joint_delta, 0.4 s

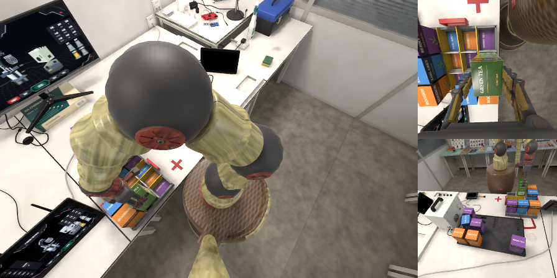R joints -36 -11 40 118 1 33 -49, 325 216 210, 0 1 -100, -99 10 0, 64. Torso joints 234. Base. Camera 8 141 955, 23 -38 -89, -85 -53 0

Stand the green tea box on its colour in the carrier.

R502515514495502476496497 B500500500
